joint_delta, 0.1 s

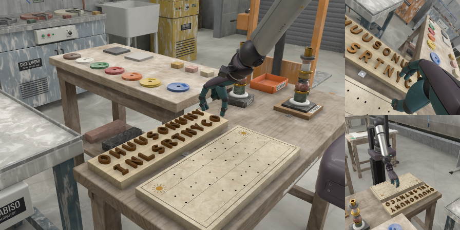R joints 18 42 5 103 93 8 -110, 593 -83 145, -1 0 -100, 100 6 -1, 54, tips 15 13 124, 24 82 125, 6 82 125, -10 40 67, -22 39 60. Torso joints 766. Base. Camera -52 713 601, 66 -62 -43, -68 -73 1

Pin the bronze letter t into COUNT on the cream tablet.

R408585454422666498393501t500500500i500500500m500500500r500500499l500500499 B500500500
